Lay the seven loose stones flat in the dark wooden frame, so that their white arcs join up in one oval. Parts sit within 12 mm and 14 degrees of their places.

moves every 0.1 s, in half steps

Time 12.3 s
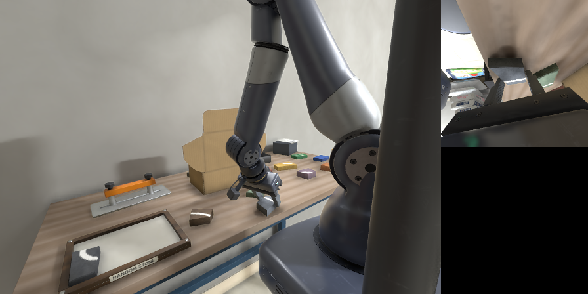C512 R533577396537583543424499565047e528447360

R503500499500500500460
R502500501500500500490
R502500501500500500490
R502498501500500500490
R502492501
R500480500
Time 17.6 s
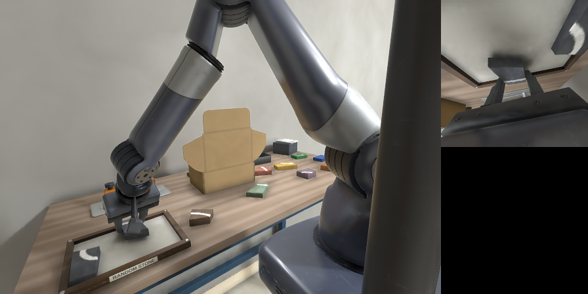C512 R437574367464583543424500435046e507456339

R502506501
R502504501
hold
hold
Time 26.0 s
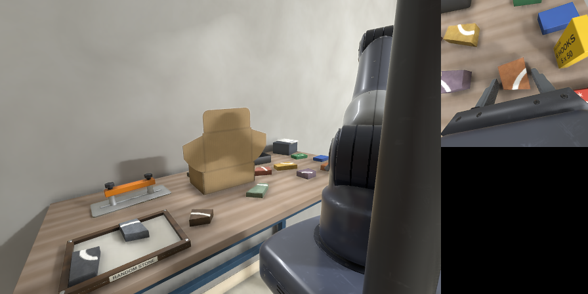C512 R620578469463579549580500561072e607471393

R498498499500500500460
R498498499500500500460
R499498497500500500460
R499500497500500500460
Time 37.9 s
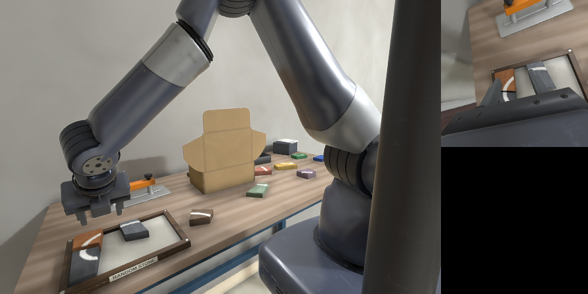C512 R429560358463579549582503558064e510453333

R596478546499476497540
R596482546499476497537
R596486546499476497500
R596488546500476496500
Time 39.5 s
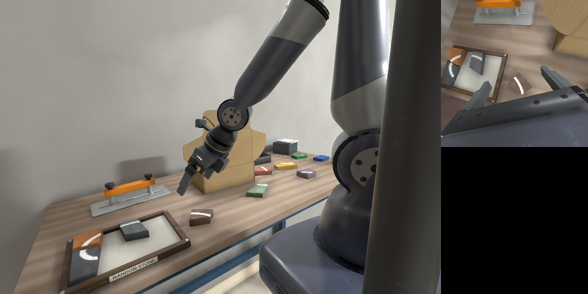C512 R478554382450582529549500587110e551437342

R515500506500496500500
R517500507498496499500
R516500508498496499500
R516498508500496500500
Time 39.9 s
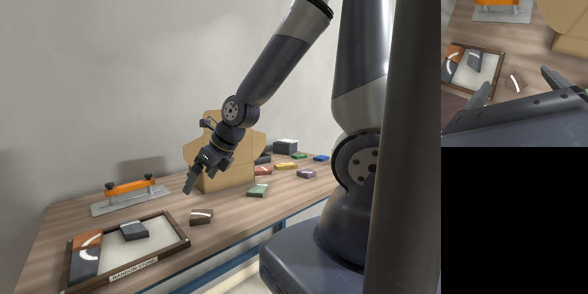C512 R482554383450582527547500588110e553437342

R520500510500496500500
R524500509500496500500
R527502513500494500500
R531502514500494500500
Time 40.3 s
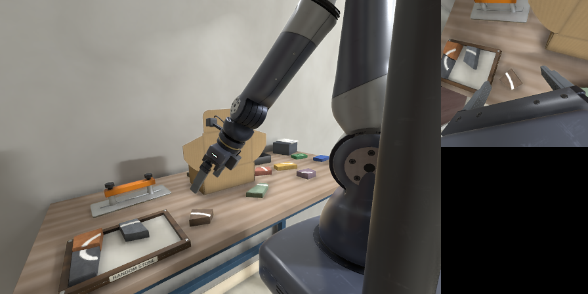C512 R487554385449582525544500590110e555437342

R540502520500494500500
R551502524500494500500
R563506531500494500500
R578510541
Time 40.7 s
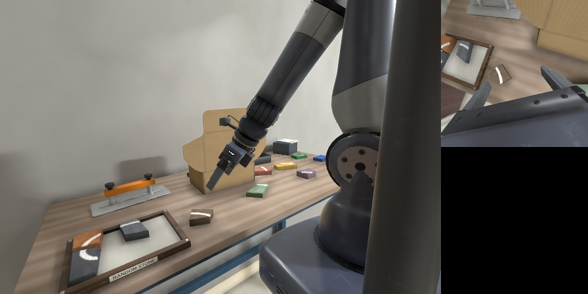C512 R495555389448582523541500591110e558436342

R590514546503498499500
R595514548
R595516548
R594518550
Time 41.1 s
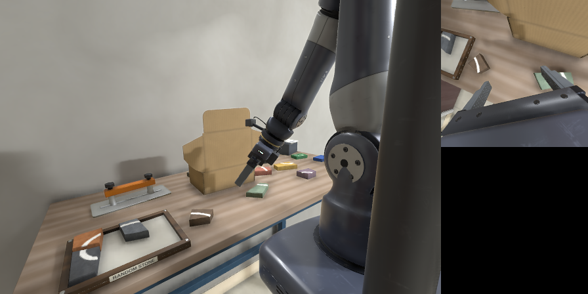C512 R517558401448582523540499592110e560437347

R592522551
R591524553
R576528547
R554530538
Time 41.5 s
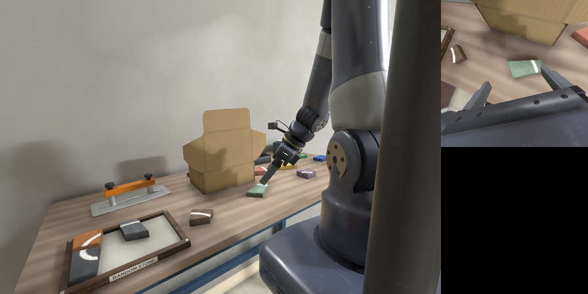C512 R536563411448582523540499592110e565439360

R532526528
R511518515
R500512504
hold
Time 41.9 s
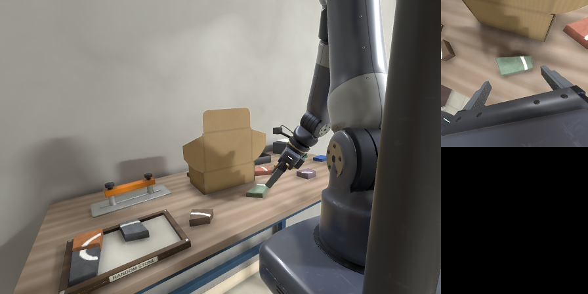C512 R540567415449583523540499592110e567442368

R500500500
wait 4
R500500500
hold
hold
R495508502
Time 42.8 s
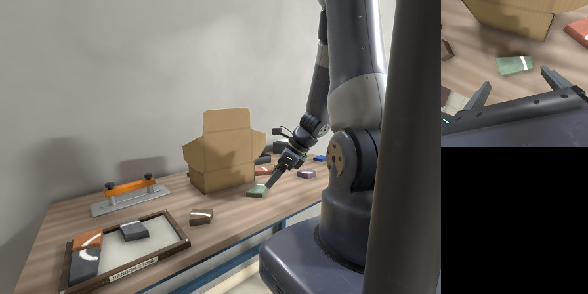C512 R540567416449583523540499592110e567442368

R489520506
R483532511
R480536514
R480534512
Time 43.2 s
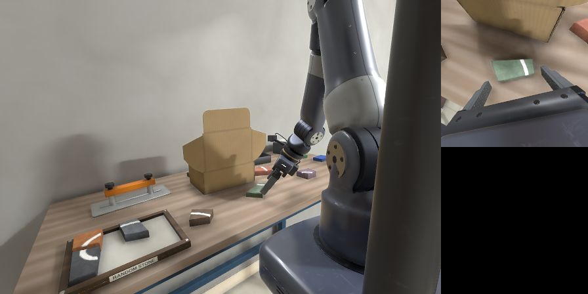C512 R536575418449583523540499592110e565446376

R482528508
R487520506
R492512503
hold
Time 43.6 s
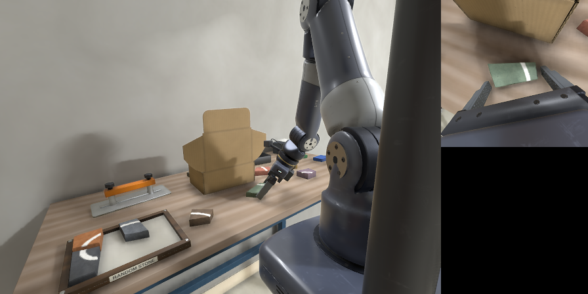C512 R533579419449583523540499592110e563449382

hold
hold
R501498498500500500460
R501498498500500500460
R500500500500500500460
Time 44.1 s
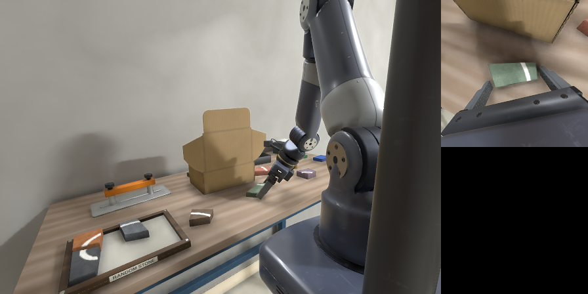C512 R533579419449583523540499592100e563449382

R500500500500500500460
R500500500500500500460
R500500500500500500490
R501496498500500500490
R503488499500500500490
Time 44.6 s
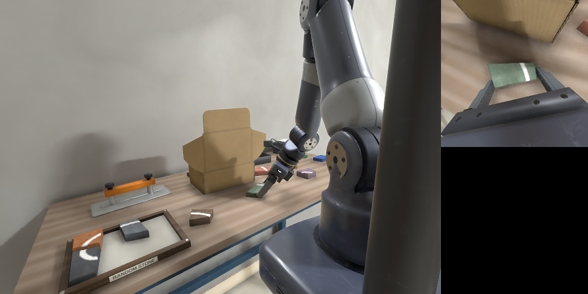C512 R533579419449583523540499592092e563449382

R497472497
R488456493500498500500
R472446483500492500500
R454448469500484500500
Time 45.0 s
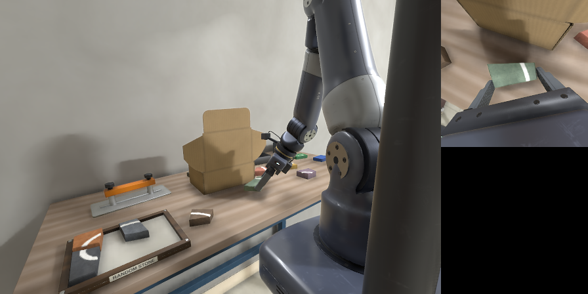C512 R530570418449583522537499593092e562444372

R450460468501482503500
R461476474501486503500
R478488485500492500500
hold
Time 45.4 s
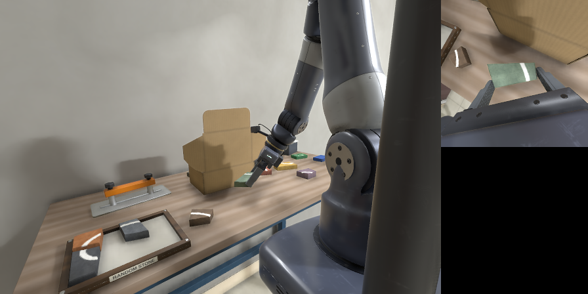C512 R521565412447583517528498596092e559441364

R500498500
hold
hold
R488494491501496503500
R470490482501490503500
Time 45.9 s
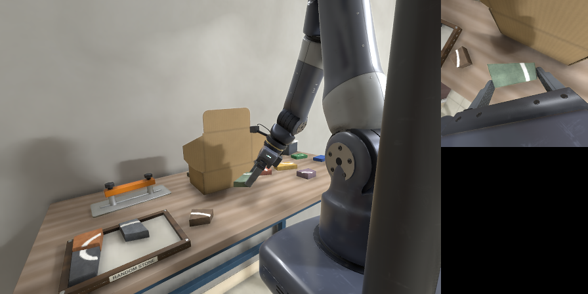C512 R520564411446583516527498596092e559441364

R447486466500482500500
R426482454500474500500
R413482447502470501500
R408486443502470501500
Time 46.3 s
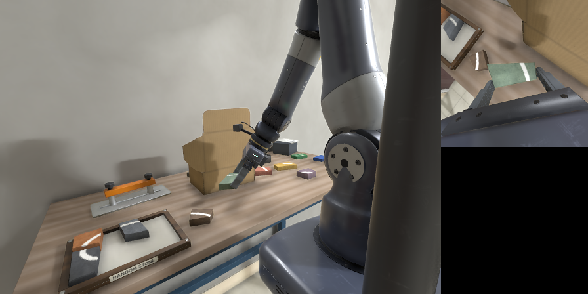C512 R505561402445583507509497600092e554440359

R407490442502470501500
R407490442501470503500
R408492443499470502500
R408494445501468503500
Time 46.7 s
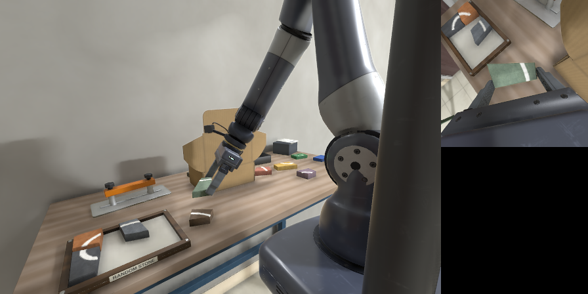C512 R484560390444583496487497599092e546440357

R407496442501468503500
R407498442501470503500
R408502443502470501500
R408504445500468500500
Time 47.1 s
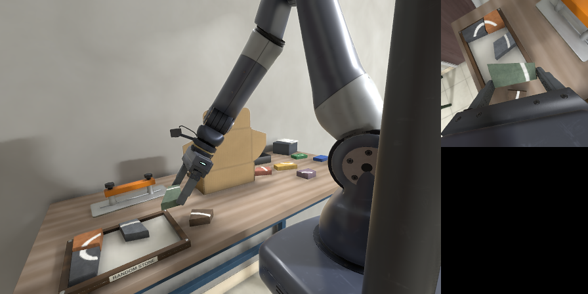C512 R464560377447583484464495593092e535443357

R408506445499468502500
R410508446501470503500
R411512446501470503500
R417516448499472502500
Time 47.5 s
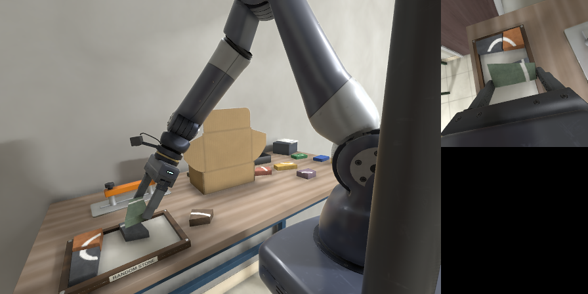C512 R443562365452583472443494582092e521449357

R434520461499478502500
R454522474501486503500
R475518486
R491512495
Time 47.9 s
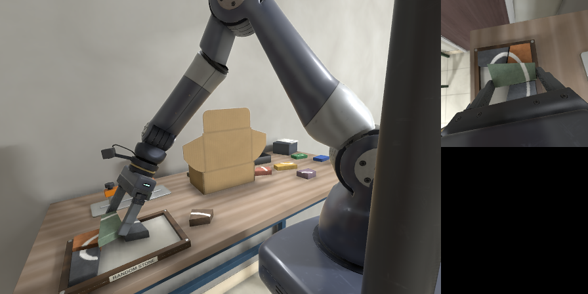C512 R432567358455583467434494575092e511456356

hold
hold
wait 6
R504498500
R504502500
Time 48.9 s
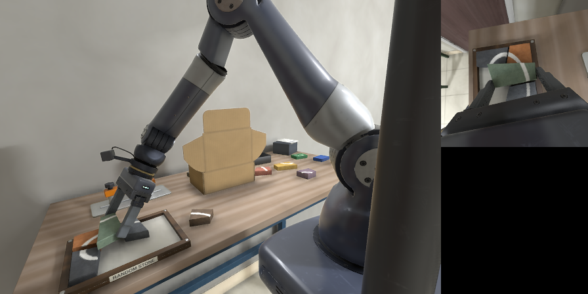C512 R432568358454583468435494575092e511456357

R502506501
R502508501
R502506501
R503508499
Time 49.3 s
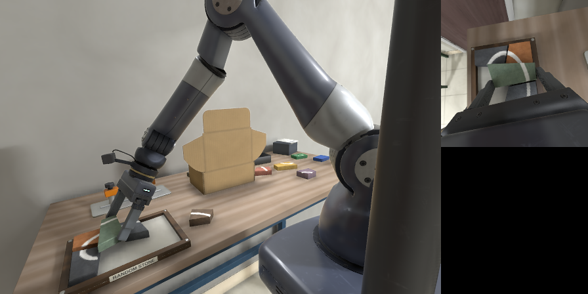C512 R432570358454583468435494575092e510457357

R503508499
R503508499
R502506501
R502506501
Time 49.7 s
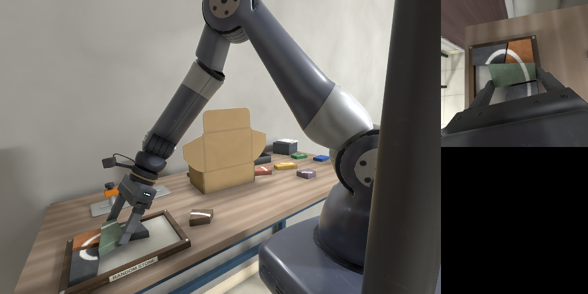C512 R432572358454583468435494575092e508458358

R502506501
R503508499
R503508499
R503506499
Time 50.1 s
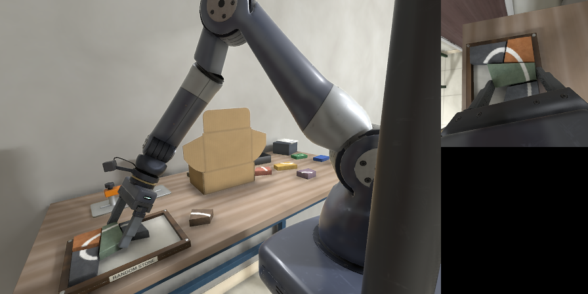C512 R432574358454583468435493575092e507459358

R502504501
hold
hold
R503500499500500500510
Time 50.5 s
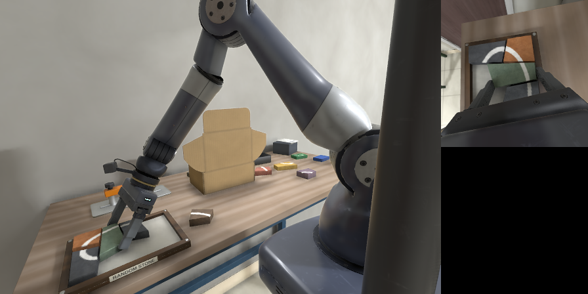C512 R432575358454583468435493575092e507460358

R503500499500500500504
hold
R502494501
R504482501
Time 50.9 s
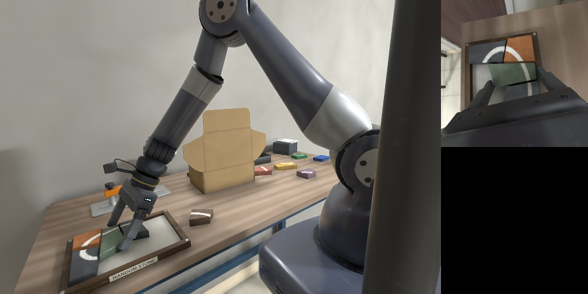C512 R432575358454583468435493575096e507460358

R507458503498502499500
R518442509498504499500
R546444526500508500500
R574456542497514501473
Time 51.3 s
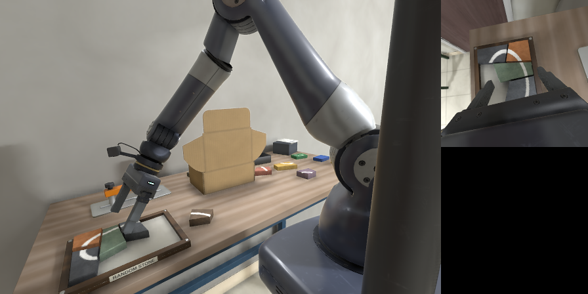C512 R437565361453583469437494578096e515453357

R589470552497518501500
R594482556497518501500
R592490555497518501500
R594494556497518501500
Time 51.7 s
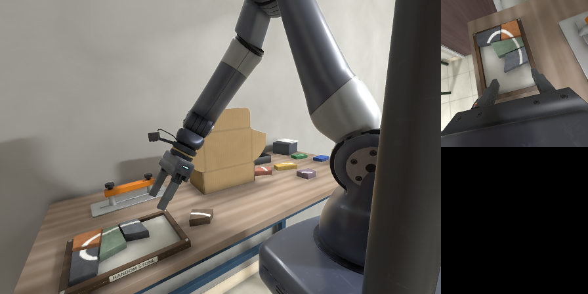C512 R456560373448581474448495586069e530446359

R596496557498518499500
R596496557498518499500
R594496556497516501500
R596498557497516501500
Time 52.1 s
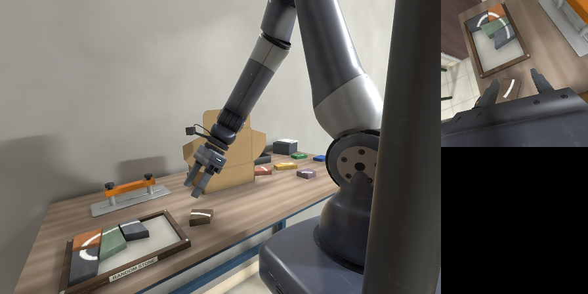C512 R477559385445581479460496592069e541443361

R596498557497518501500
R596498557498518499500
R596498557498518499500
R596500557497518501500
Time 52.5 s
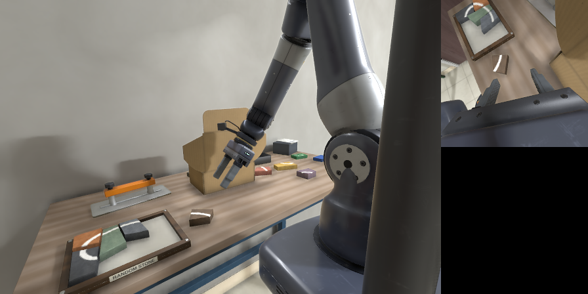C512 R498559397442580485473498596069e551442364

R594500556499516502500
R594500556500516500500
R596500557498514499500
R596502557498512499500
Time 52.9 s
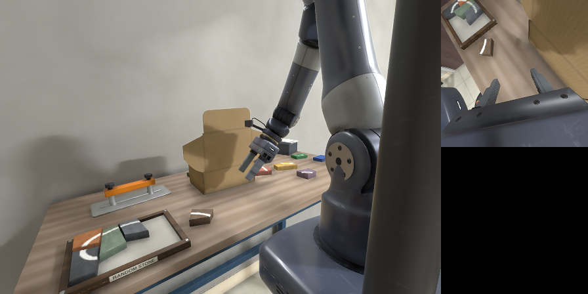C512 R518559409439579492485499599069e560442368

R596502557500508500500
R596500557500506500500
R595500559
R593502560
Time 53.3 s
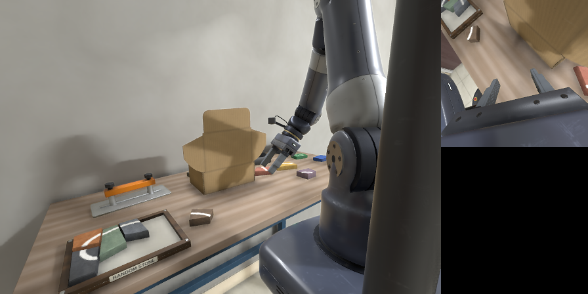C512 R539559422438579494490499599069e569445375

R589502565
R583500573
R569500581
R554500592
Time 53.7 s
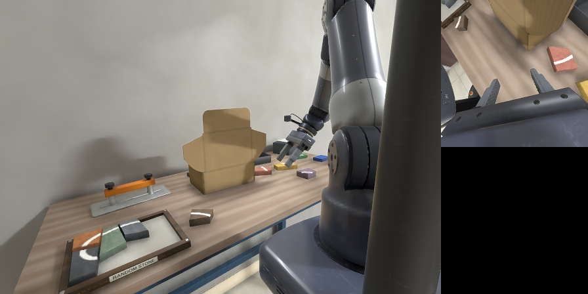C512 R557559437439579494489499599069e577452385

R529500601
R504502605
R481506600
R461510588
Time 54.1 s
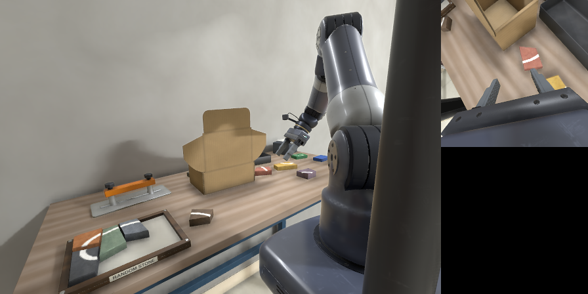C512 R560559459439579494489500599069e579462398

R456518562
R462524532
R473520513
R486512503
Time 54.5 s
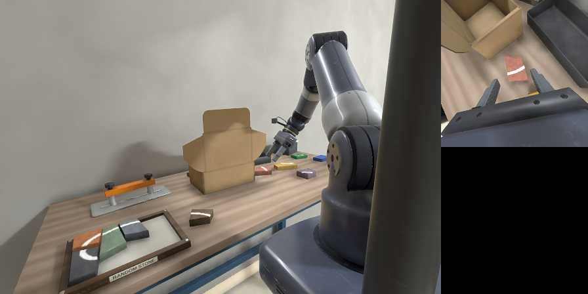C512 R552564469439579494489499599069e576469405

R494504498
R497500497
hold
hold
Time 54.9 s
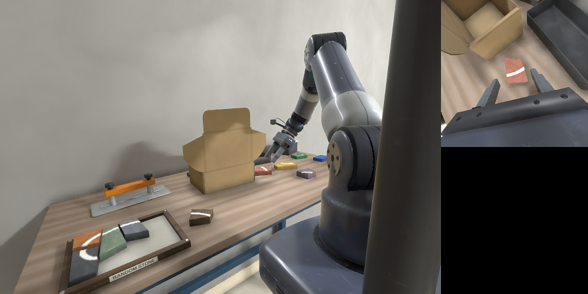C512 R551565469439579494490499599069e575469405

hold
hold
hold
R499498497
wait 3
R493508497
R484518496
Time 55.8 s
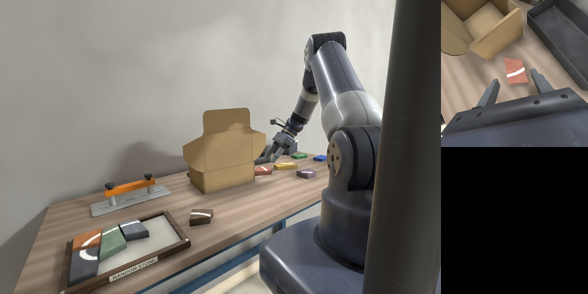C512 R550565469439579494490499599069e575469405

R476530495
R472536494
R474532496
R477526498
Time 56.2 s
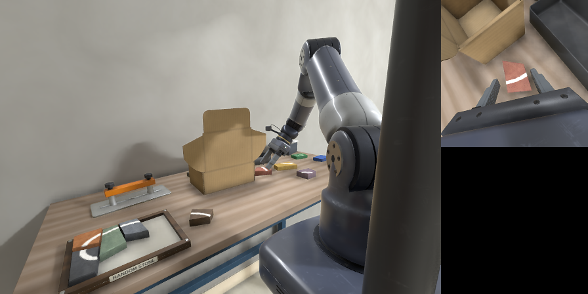C512 R544572468439579494489499599069e572472408

R484518496
R491510496
R496504499
hold
